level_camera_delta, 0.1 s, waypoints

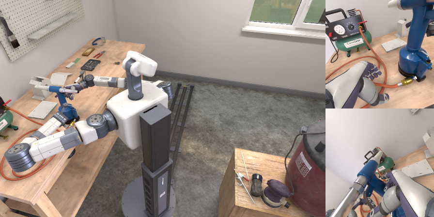R -663 900 1128, -17 17 -97, -99 0 17, 72, tips 15 -12 123, 15 106 124, 6 44 74, -10 40 66, -22 38 59. L -661 1013 961, 8 92 39, 98 0 -20, 57, tips 15 -11 125, 21 -82 125, 4 -83 125, -13 -83 121, -27 -86 109. Base. Camera 1116, 1 66 75, 100 -1 0

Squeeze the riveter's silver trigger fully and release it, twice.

R500500499500500500491t500512502i500494502m500500500r500500500l500500500 L500500500500500500499t500500500i500499501m500500500r500500500 B500500500
